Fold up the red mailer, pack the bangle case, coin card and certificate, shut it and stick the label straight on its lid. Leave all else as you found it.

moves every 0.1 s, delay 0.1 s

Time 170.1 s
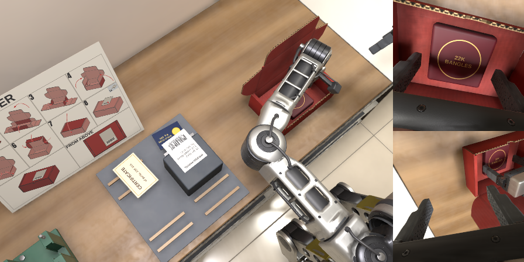C567 R615721404458591498433467433080e699710401 L566757385500600500423500437103e530701323

L484468483e486481484
L471475467e472485469
L461485456499501500500e464492456
L457495453499503500500
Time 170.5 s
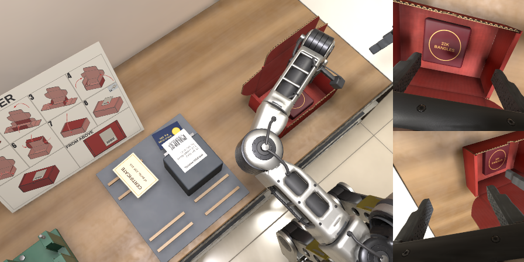C567 R615721404458591497433467433080e699710401 L560742378500600501423500437103e524693315

L455499453499504500500
L454500455499504500500
L453500462500504500500
L451500470500503500500
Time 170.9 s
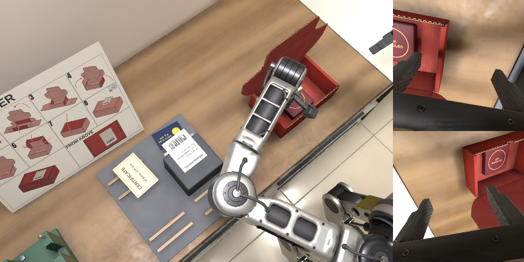C567 R615721404458591497433467433080e699710401 L538741355500600500419500441103e508695287

L443500483499503500500e492504469
L435500494499503500500e496502481
L429499503e499500495
L427500509499502501500
